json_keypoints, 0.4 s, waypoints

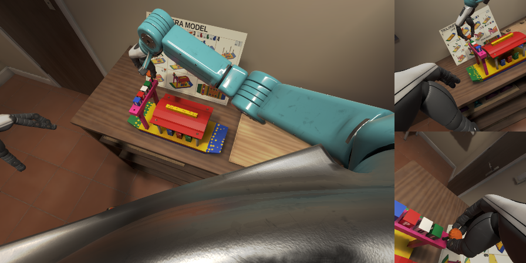R 580 6 227, 8 -12 -99, 79 61 -1, 19, tips 16 27 125, 21 61 126, 4 61 125. L 375 327 263, -16 -25 -96, -84 54 0, 96, tips 15 12 123, 21 -106 124, 4 -106 125. Base. Head -17 63. Camera 87 -19 680, 43 -13 -89, -30 -96 0
{"right": {"points": [570.5, 20.4, 345.7, 564.6, -5.5, 227.1, 595.4, 18.1, 226.7], "thumb": [15.6, 27.2, 124.6], "index": [21.2, 60.8, 126.5], "middle": [4.5, 61.3, 125.3]}, "left": {"points": [394.0, 356.6, 377.5, 326.3, 358.0, 262.7, 423.8, 295.1, 263.1], "thumb": [15.2, 12.0, 123.1], "index": [21.2, -105.7, 124.2], "middle": [4.1, -106.2, 125.3]}, "base": [0.0, 0.0, 0.000], "head": [-0.301, 1.099]}

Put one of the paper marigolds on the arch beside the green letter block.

{"right": {"points": [570.7, 20.4, 343.5, 570.7, -1.0, 224.8, 590.0, 13.8, 224.6], "thumb": [17.7, 40.2, 121.5], "index": [20.4, 50.9, 123.5], "middle": [4.6, 58.6, 124.3]}, "left": {"points": [393.8, 356.7, 377.6, 326.2, 357.8, 262.7, 423.8, 295.1, 263.3]}, "head": [-0.299, 1.096]}
